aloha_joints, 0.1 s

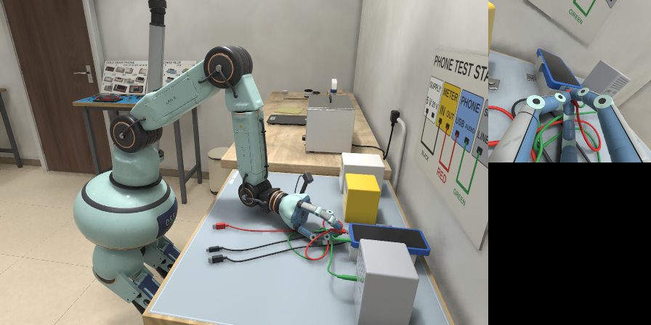R joints 9 43 122 21 -81 88, 569 -191 51, 87 -49 -6, -49 -87 2, 0, tips 0 -5 144, 9 3 146, -8 3 145. Torso joints 214. Base. Camera 510 -870 489, -21 90 -38, 97 22 -2
[0.163, 0.743, 2.121, 0.359, -1.407, 1.536, 0.00, 0.000, -0.005, 0.144, 0.009, 0.003, 0.146, -0.008, 0.003, 0.145, 0.214, 0.000, 0.000, 0.000]

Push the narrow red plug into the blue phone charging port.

[0.165, 0.746, 2.117, 0.357, -1.406, 1.536, 0.00, 0.000, 0.003, 0.139, -0.008, -0.004, 0.135, 0.007, -0.004, 0.135, 0.214, 0.000, 0.000, 0.000]
